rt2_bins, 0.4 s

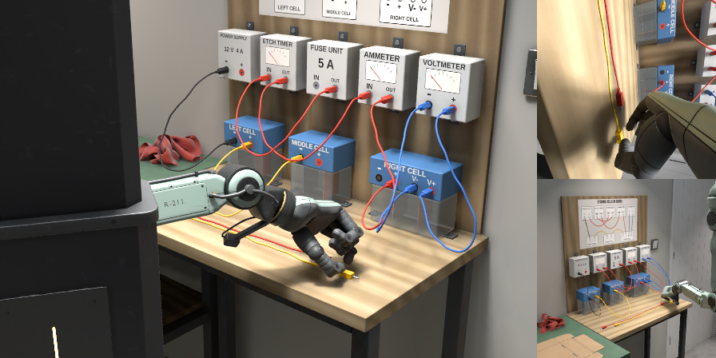R 125 -498 19, -49 -53 -69, 72 -69 3, 8, tips 23 37 129, 23 76 130, 8 53 90, -14 49 80. Base. Camera -955 -41 592, 91 -26 -33, -27 -96 0

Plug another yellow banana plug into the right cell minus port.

0 127 127 116 128 128 128 236 128 128 128 128 128 128 128 128 128 128 128 128 128 128 128
